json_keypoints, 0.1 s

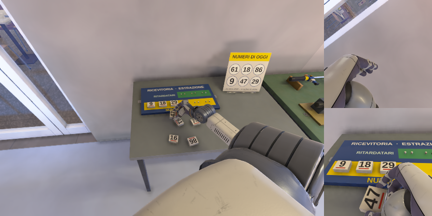R 471 -442 75, 45 44 -78, 70 -72 0, 29, tips 15 17 124, 15 76 125, 6 45 63, -10 43 56, -22 42 51. L 528 48 594, 21 -97 11, -98 -21 -4, 96, tips 15 12 123, 21 -106 124, 4 -106 125, -13 -107 122, -28 -104 102. Base. Head -40 48. Camera 110 -50 712, 52 -43 -74, -64 -77 0
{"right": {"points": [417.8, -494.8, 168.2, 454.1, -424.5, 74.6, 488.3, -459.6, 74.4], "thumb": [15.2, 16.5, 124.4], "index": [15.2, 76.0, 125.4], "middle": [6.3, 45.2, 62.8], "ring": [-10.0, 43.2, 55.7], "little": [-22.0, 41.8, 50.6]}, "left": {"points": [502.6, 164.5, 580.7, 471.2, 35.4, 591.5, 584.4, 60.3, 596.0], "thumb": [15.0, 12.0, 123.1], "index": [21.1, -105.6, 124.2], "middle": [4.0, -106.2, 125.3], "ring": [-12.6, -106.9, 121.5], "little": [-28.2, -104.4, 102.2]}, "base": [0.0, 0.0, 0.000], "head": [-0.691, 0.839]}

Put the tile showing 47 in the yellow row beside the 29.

{"right": {"points": [415.8, -503.9, 167.5, 467.7, -447.4, 73.7, 486.8, -475.4, 73.6], "thumb": [16.1, 31.8, 122.1], "index": [17.0, 61.8, 123.3], "middle": [6.3, 44.9, 62.7], "ring": [-10.1, 43.5, 55.6], "little": [-21.6, 41.8, 50.5]}, "left": {"points": [502.9, 164.4, 580.5, 471.4, 35.3, 591.3, 584.6, 60.2, 595.8]}}
